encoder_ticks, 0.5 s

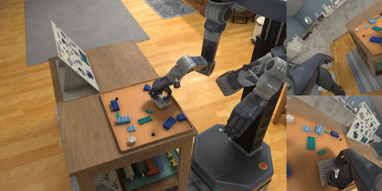R joints -4 12 -19 108 -31 -101 57, 446 -174 36, 0 0 -100, 72 -70 0, 15, tips 18 25 107, 18 67 109, 6 43 66, -9 40 59, -21 40 53. L joints -44 49 65 135 -31 -116 -51, 382 239 180, 0 0 -100, -100 0 0, 96, tips 15 12 123, 21 -106 124, 4 -106 125, -13 -107 122, -28 -104 102. Torso joints 538. Camera 1009 638 920, -38 -65 -65, -84 53 -5
2003,2183,1828,3275,1699,894,2694,15,18,25,107,18,67,109,6,43,66,-9,40,59,-21,40,53,1550,2611,2792,3587,1694,732,1467,96,15,12,123,21,-106,124,4,-106,125,-13,-107,122,-28,-104,102,538

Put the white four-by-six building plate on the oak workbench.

2065,2171,1870,3319,1724,916,2597,0,17,29,105,18,63,107,6,44,66,-10,42,59,-21,40,53,1549,2611,2791,3587,1694,732,1467,96,15,12,123,21,-106,124,4,-106,125,-13,-107,122,-28,-104,102,538
